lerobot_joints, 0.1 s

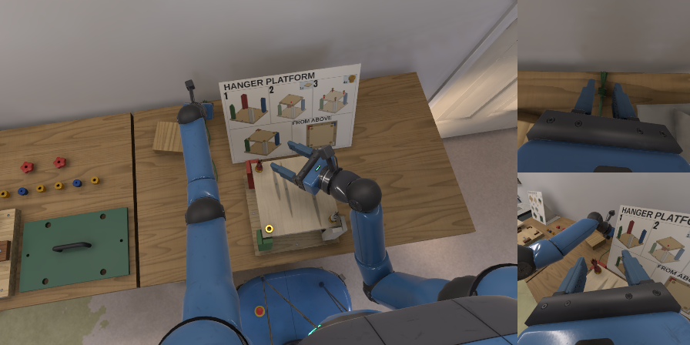R joints -19 2 143 23 -81 166, 477 13 1143, 67 64 -38, 69 -72 0, 64. L joints 3 45 42 10 -50 163, 812 227 888, 61 -10 -79, -17 -99 0, 33. Torso joints 682. Base. Camera 168 124 1940, 33 -5 -94, -16 -99 -1
{"right_j1.pos": -19.1, "right_j2.pos": 2.5, "right_j3.pos": 143.2, "right_j4.pos": 23.0, "right_j5.pos": -80.6, "right_j6.pos": 166.1, "right_grip.pos": 68, "left_j1.pos": 3.3, "left_j2.pos": 45.0, "left_j3.pos": 42.2, "left_j4.pos": 10.4, "left_j5.pos": -50.5, "left_j6.pos": 163.1, "left_grip.pos": 35, "t1.pos": 682.3, "forward.pos": 0.0, "left.pos": 0.0, "turn_left.pos": 0.0}

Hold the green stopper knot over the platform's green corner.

{"right_j1.pos": -19.1, "right_j2.pos": 2.5, "right_j3.pos": 143.3, "right_j4.pos": 23.0, "right_j5.pos": -80.6, "right_j6.pos": 166.1, "right_grip.pos": 68, "left_j1.pos": 3.2, "left_j2.pos": 46.9, "left_j3.pos": 36.1, "left_j4.pos": 11.1, "left_j5.pos": -46.2, "left_j6.pos": 162.2, "left_grip.pos": 35, "t1.pos": 682.3, "forward.pos": -0.1, "left.pos": 0.0, "turn_left.pos": 0.0}
